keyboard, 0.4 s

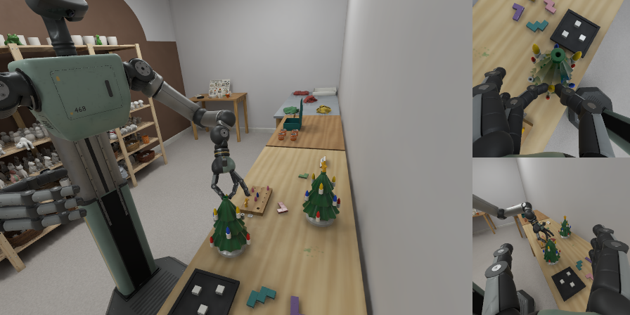R -339 195 351, 72 11 69, 69 3 -73, 126, tips 0 -75 145, 23 74 147, 0 74 147, -23 74 147. L -79 481 700, 4 84 -54, -100 -1 -10, 7, tips 0 14 145, 23 -78 145, 0 -12 147, -23 -79 144. Base. Camera 688, -4 42 91, 100 9 0

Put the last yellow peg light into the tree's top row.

L> f6 x7
